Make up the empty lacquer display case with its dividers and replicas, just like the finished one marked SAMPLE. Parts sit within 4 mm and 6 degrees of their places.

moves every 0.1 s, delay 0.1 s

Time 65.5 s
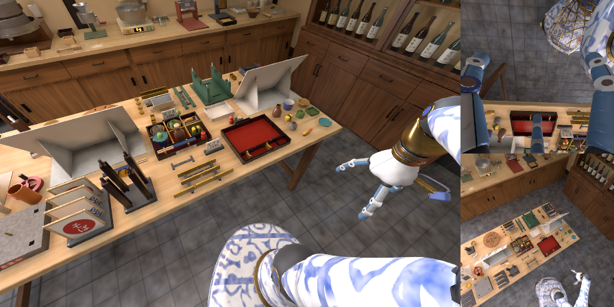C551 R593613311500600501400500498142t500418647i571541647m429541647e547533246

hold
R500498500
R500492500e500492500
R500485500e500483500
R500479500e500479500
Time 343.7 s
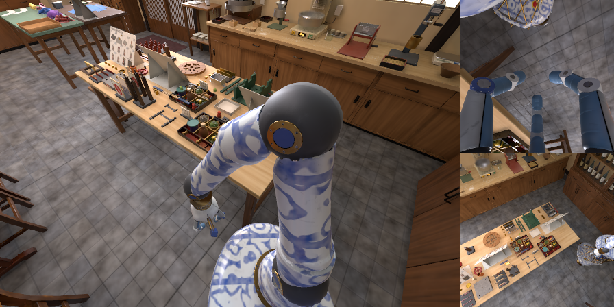C551 R478669309501600500401501510041t500471647i525514646m475514646e522538294

B504441582
B505441582
B505442581
B504443579
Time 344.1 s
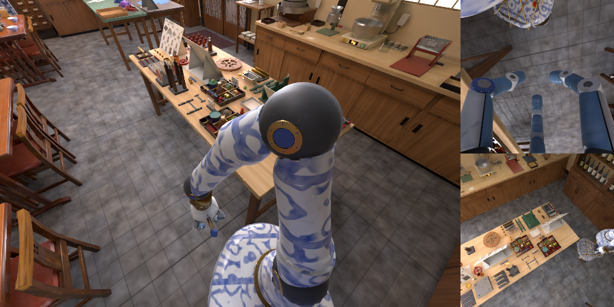C551 R478669309501600500401501510041t500471647i525514646m475514646e521538294

B503445576
B504447574
B504450570
B503452567
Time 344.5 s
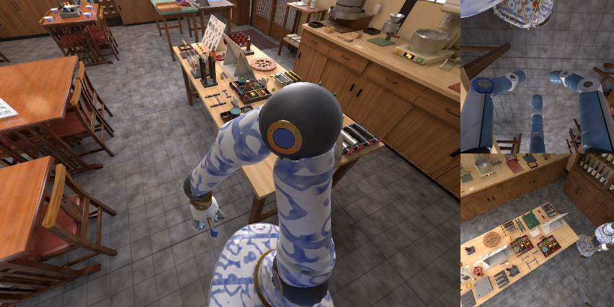C551 R478669309500600500401500510041t500471647i525514646m475514646e521538294

B502455563
B502458559
B502461553
B502465548
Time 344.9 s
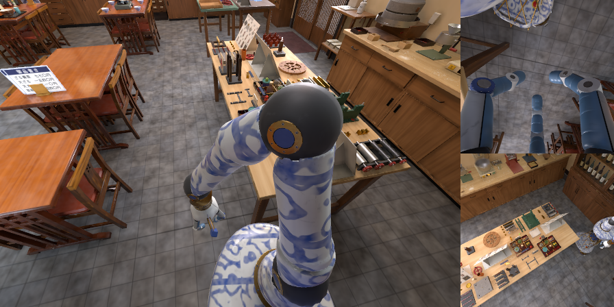C551 R478669309501600500401501510041t500471647i525514646m475514646e521538294

B501470542
B501474536
B501478530
B500483524
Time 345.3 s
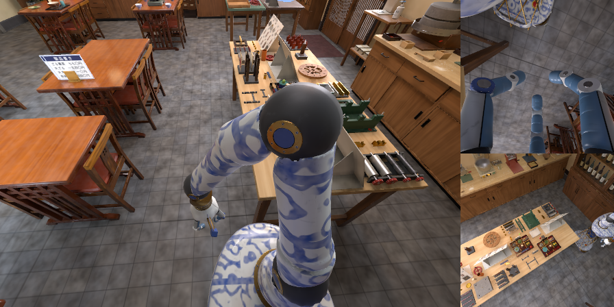C551 R478669309500600500401500510041t500471647i525514646m475514646e521538294

B500488517
B500492510
hold
hold
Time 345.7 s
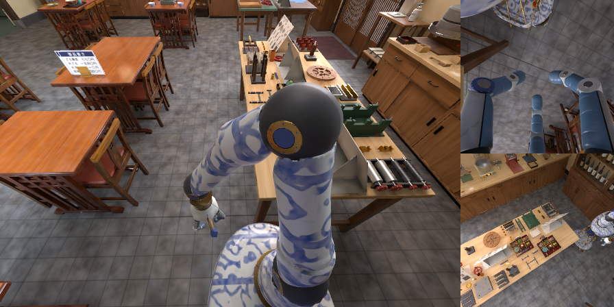C551 R478669309500600500401500510041t500471647i525514646m475514646e521538294

hold
hold
hold
B500499500
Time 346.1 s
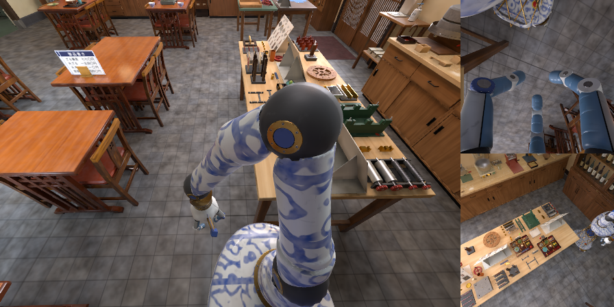C551 R478669309500600500401500510041t500471647i525514646m475514646e521538294

B500496500
B500493500
B500489500
B500484500
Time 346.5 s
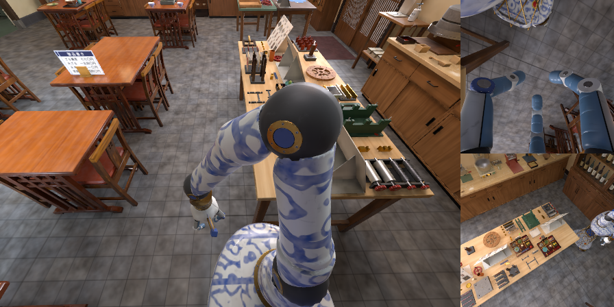C551 R478669309501600500401501510041t500471647i525514646m475514646e522538294

B500480500
B500477500
B500474500
B500469499
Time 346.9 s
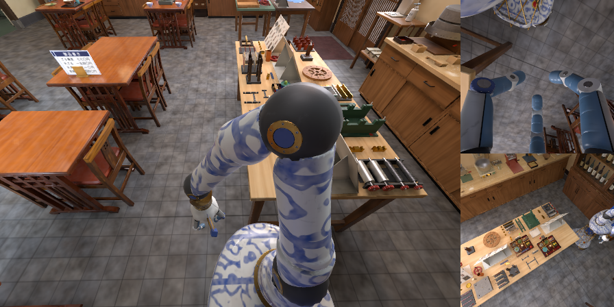C551 R478669309501600500401501510041t500471647i525514646m475514646e521538294

B500465499
B500463500
B500460500
B500456500
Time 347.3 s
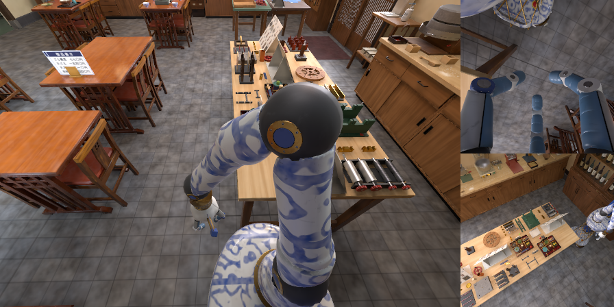C551 R478669309501600500401501510041t500471647i525514646m475514646e522538294

B499453499
B499451499
B500449500
B500446500
